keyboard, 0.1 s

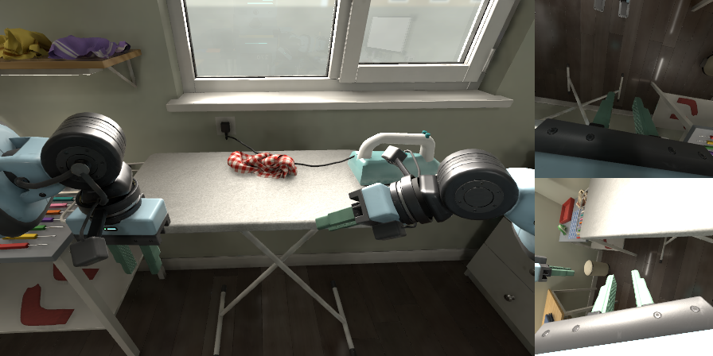R 109 309 309, -70 65 31, 71 55 44, 27. L -203 337 244, 0 100 0, -100 0 1, 31. Base. Head 0 34. Camera 1301, 0 56 83, 100 0 0

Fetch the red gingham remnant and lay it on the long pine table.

R> a5 r2 k2 e2 j3 x3 L> a1 r2
